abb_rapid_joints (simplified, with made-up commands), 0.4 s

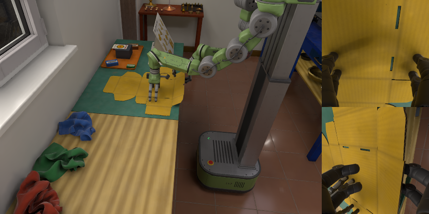R joints -28 -22 11 116 9 -88 -126, 437 -85 39, 58 0 -82, -82 0 -58, 52, tips 18 -32 130, 18 36 131, -18 36 131, -18 -32 131. L joints -14 28 6 63 41 -120 -35, 575 73 14, 1 0 -100, 0 100 0, 126, tips 18 75 146, 18 -75 146, -18 -74 147, -18 74 147. Torso joints 743. Base. Camera 420 1299 877, 7 -78 -62, -99 -11 2
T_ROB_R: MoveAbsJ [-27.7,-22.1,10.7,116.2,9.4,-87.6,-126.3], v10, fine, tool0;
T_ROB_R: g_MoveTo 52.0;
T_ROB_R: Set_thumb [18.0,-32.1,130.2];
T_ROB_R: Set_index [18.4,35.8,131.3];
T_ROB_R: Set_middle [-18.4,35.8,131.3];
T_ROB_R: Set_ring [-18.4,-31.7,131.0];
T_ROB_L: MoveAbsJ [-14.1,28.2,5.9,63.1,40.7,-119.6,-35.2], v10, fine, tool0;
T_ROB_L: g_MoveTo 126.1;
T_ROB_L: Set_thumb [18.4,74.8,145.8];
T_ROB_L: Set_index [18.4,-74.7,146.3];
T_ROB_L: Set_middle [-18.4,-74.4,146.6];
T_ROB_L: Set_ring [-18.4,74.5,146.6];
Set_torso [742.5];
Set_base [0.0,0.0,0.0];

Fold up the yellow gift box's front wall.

T_ROB_R: MoveAbsJ [-22.3,-13.5,15.0,110.5,18.3,-98.3,-129.1], v150, fine, tool0;
T_ROB_R: g_MoveTo 35.9;
T_ROB_R: Set_thumb [18.0,-32.2,130.1];
T_ROB_R: Set_index [18.4,30.3,130.2];
T_ROB_R: Set_middle [-18.4,30.2,130.2];
T_ROB_R: Set_ring [-18.4,-32.2,130.9];
T_ROB_L: MoveAbsJ [-14.1,28.7,4.6,61.8,39.2,-117.1,-36.6], v20, fine, tool0;
T_ROB_L: g_MoveTo 118.6;
T_ROB_L: Set_thumb [17.4,69.3,148.2];
T_ROB_L: Set_index [18.4,-70.6,148.3];
T_ROB_L: Set_middle [-18.4,-71.4,147.7];
T_ROB_L: Set_ring [-18.4,70.6,148.2];
Set_base [0.1,0.0,0.0];
